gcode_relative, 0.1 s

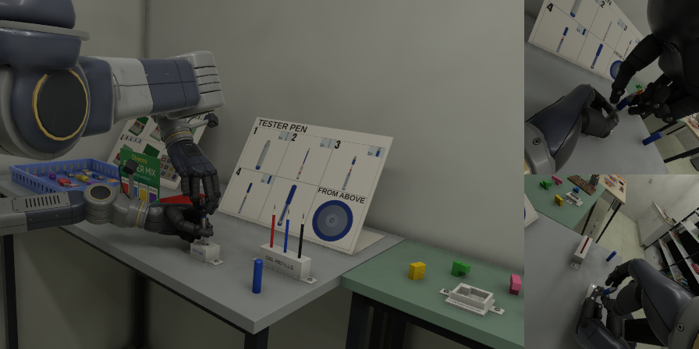R 523 12 971, 5 -7 -100, -17 -98 6, 21, tips 15 28 124, 24 64 125, 6 65 125, -10 40 66, -22 39 59. L 527 -3 918, 11 -96 -26, -99 -11 0, 0, tips 17 -42 121, 18 -49 123, 6 -45 63, -10 -43 56, -22 -42 51. Base. Camera -84 -656 1248, 75 63 -22, 66 -75 8

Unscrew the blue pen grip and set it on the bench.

T1 G91 G1 X0.1 Y-0.7 Z0.3 A0.0 B0.0 C0.0 S18.5
T1 M100 (thumb) -0.1 3.2 0.3
T1 M100 (index) 0.2 -2.5 0.1
T1 M100 (middle) 0.0 -2.4 0.3
